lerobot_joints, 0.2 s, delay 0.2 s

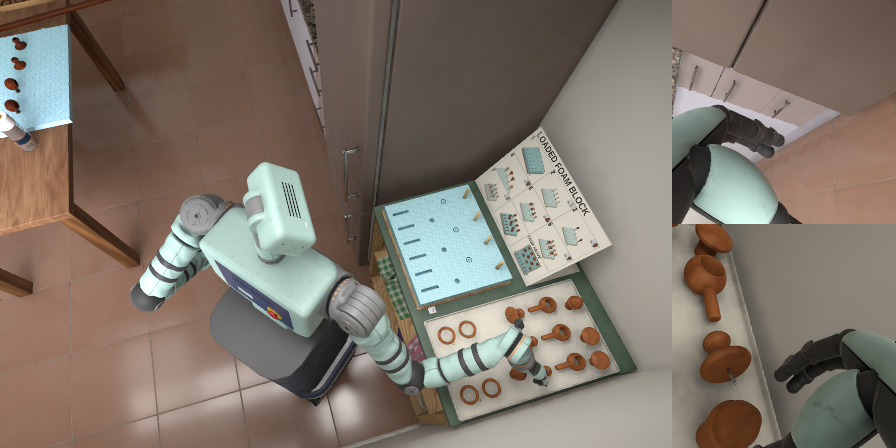R joints -5 34 54 106 47 -123 84, 206 -690 931, 0 0 -100, -1 -100 0, 56, tips 13 5 104, 20 73 105, 5 74 105. L joints -57 17 0 109 6 0 -6, 82 383 693, 17 29 -94, -98 8 -16, 81, tips 13 10 103, 18 -89 104, 3 -90 105. Torso joints 286. Base. Camera -178 -358 2216, 33 26 -91, 57 -82 -3
{"right_j1.pos": -4.7, "right_j2.pos": 33.9, "right_j3.pos": 53.8, "right_j4.pos": 106.0, "right_j5.pos": 46.9, "right_j6.pos": -122.7, "right_j7.pos": 83.9, "right_grip.pos": 69, "right_thumb_x.pos": 12.8, "right_thumb_y.pos": 5.5, "right_thumb_z.pos": 104.4, "right_index_x.pos": 19.6, "right_index_y.pos": 73.4, "right_index_z.pos": 105.4, "right_middle_x.pos": 5.2, "right_middle_y.pos": 73.9, "right_middle_z.pos": 105.0, "left_j1.pos": -57.2, "left_j2.pos": 17.3, "left_j3.pos": 0.1, "left_j4.pos": 108.9, "left_j5.pos": 6.0, "left_j6.pos": -0.3, "left_j7.pos": -5.8, "left_grip.pos": 100, "left_thumb_x.pos": 12.8, "left_thumb_y.pos": 10.3, "left_thumb_z.pos": 103.3, "left_index_x.pos": 17.8, "left_index_y.pos": -89.0, "left_index_z.pos": 104.3, "left_middle_x.pos": 3.4, "left_middle_y.pos": -89.5, "left_middle_z.pos": 105.2, "t1.pos": 286.1, "forward.pos": 0.0, "left.pos": 0.0, "turn_left.pos": 0.0}

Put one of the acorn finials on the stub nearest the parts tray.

{"right_j1.pos": -7.1, "right_j2.pos": 32.4, "right_j3.pos": 51.0, "right_j4.pos": 103.9, "right_j5.pos": 42.7, "right_j6.pos": -114.2, "right_j7.pos": 82.3, "right_grip.pos": 70, "right_thumb_x.pos": 12.9, "right_thumb_y.pos": 4.6, "right_thumb_z.pos": 104.3, "right_index_x.pos": 19.6, "right_index_y.pos": 73.6, "right_index_z.pos": 105.4, "right_middle_x.pos": 5.2, "right_middle_y.pos": 74.1, "right_middle_z.pos": 105.0, "left_j1.pos": -57.2, "left_j2.pos": 17.3, "left_j3.pos": 0.1, "left_j4.pos": 108.9, "left_j5.pos": 6.0, "left_j6.pos": -0.3, "left_j7.pos": -5.8, "left_grip.pos": 100, "left_thumb_x.pos": 12.8, "left_thumb_y.pos": 10.3, "left_thumb_z.pos": 103.3, "left_index_x.pos": 17.8, "left_index_y.pos": -89.0, "left_index_z.pos": 104.3, "left_middle_x.pos": 3.4, "left_middle_y.pos": -89.5, "left_middle_z.pos": 105.3, "t1.pos": 286.1, "forward.pos": 0.0, "left.pos": 0.0, "turn_left.pos": 0.0}
